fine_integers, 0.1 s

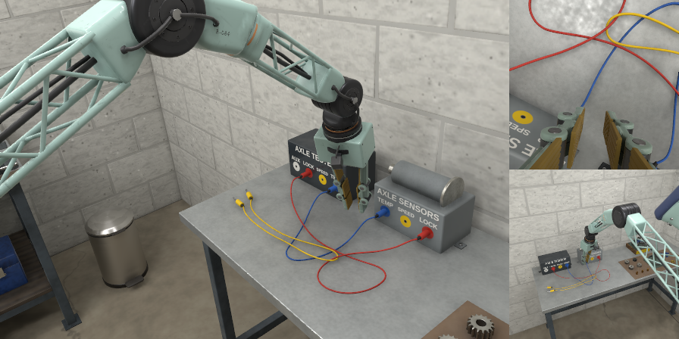R 1098 122 106, 24 8 -97, -37 93 -2, 30. Base. Camera 347 -607 786, 46 75 -47, 81 -57 -11
109814,12197,10613,-5486,28409,452,2968,0,0,0

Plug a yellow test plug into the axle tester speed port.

107787,18640,10413,-7626,27753,1045,2968,12,4,0
